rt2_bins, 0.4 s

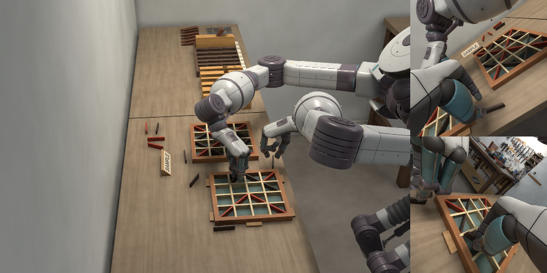R 712 21 40, 0 16 -99, -59 80 13, 0, tips 22 47 154, 24 69 155, 9 55 84. L 572 -67 58, 7 -1 -100, -100 5 -7, 5, tips 22 -40 153, 24 -76 155, 9 -54 93. Base. Camera 898 1373 1109, -5 -83 -55, -100 7 -2

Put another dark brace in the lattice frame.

0 130 127 126 137 119 141 255 128 128 128 128 128 128 128 128 128 128 128 128 128 128 128 244 128 128 128 128 128 128 128 128 128 128 128 128
